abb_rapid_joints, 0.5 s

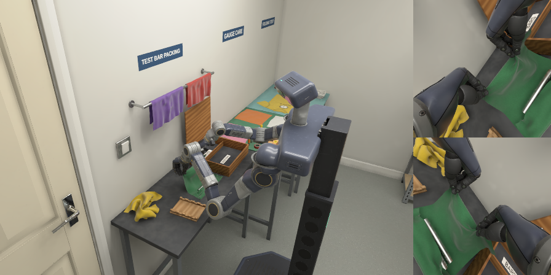R joints 28 60 -69 89 43 -75 24, 563 -62 914, -2 -1 -100, 90 43 -2, 0, tips 16 43 126, 22 53 126, 6 50 127, -13 47 122, -28 49 110. L joints 9 41 -28 88 22 -87 0, 570 77 911, -1 0 -100, -90 43 1, 0, tips 12 -49 123, 21 -48 125, 1 -50 126, -13 -47 121, -28 -49 109. Torso joints 557. Base. Camera -173 1129 1831, 44 -76 -48, -86 -50 1
T_ROB_R: MoveAbsJ [28.4,60.3,-68.6,89.1,43.4,-74.9,24.1], vmax, fine, tool0;
T_ROB_R: g_MoveTo 0.0;
T_ROB_R: Set_thumb [15.8,42.8,125.5];
T_ROB_R: Set_index [21.8,53.1,126.5];
T_ROB_R: Set_middle [5.8,50.3,126.8];
T_ROB_R: Set_ring [-12.6,47.3,122.0];
T_ROB_R: Set_little [-28.0,49.1,109.6];
T_ROB_L: MoveAbsJ [9.3,41.1,-28.4,88.2,21.9,-87.1,0.3], vmax, fine, tool0;
T_ROB_L: g_MoveTo 0.0;
T_ROB_L: Set_thumb [12.5,-49.3,122.6];
T_ROB_L: Set_index [21.5,-47.6,124.8];
T_ROB_L: Set_middle [1.4,-50.3,125.8];
T_ROB_L: Set_ring [-12.7,-46.8,121.2];
T_ROB_L: Set_little [-27.9,-49.4,108.7];
Set_torso [556.6];
Set_base [0.0,0.0,0.0];

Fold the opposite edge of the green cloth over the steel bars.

T_ROB_R: MoveAbsJ [31.4,59.1,-70.0,100.4,42.1,-81.2,30.0], vmax, fine, tool0;
T_ROB_R: Set_thumb [20.2,85.8,102.1];
T_ROB_R: Set_index [18.3,26.2,113.5];
T_ROB_R: Set_middle [4.9,36.7,119.1];
T_ROB_R: Set_ring [-12.6,48.0,121.6];
T_ROB_R: Set_little [-27.5,49.7,109.6];
T_ROB_L: MoveAbsJ [11.4,36.8,-28.7,99.9,21.3,-94.6,1.6], vmax, fine, tool0;
T_ROB_L: Set_thumb [20.5,-81.7,103.2];
T_ROB_L: Set_index [18.2,-26.7,114.4];
T_ROB_L: Set_middle [4.8,-38.7,119.1];
T_ROB_L: Set_ring [-12.7,-47.2,121.1];
T_ROB_L: Set_little [-27.9,-49.2,108.7];
Set_torso [557.5];
Set_base [0.1,0.0,0.0];
